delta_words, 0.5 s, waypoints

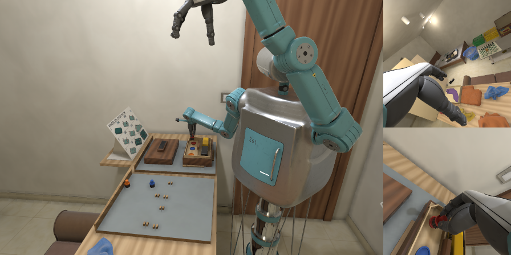R -2 701 1529, 0 100 -1, 30 0 95, 10, tips 16 31 125, 24 57 126, 7 56 126. L 7 19 664, -17 98 -10, 83 20 52, 96, tips 15 12 123, 21 -106 124, 4 -106 125. Base. Camera 847, 0 39 92, 100 1 0

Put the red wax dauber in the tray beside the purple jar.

R right 10 away 16 cw 4 close 10t500506499i499495498m500497499 L right 0 B500500500
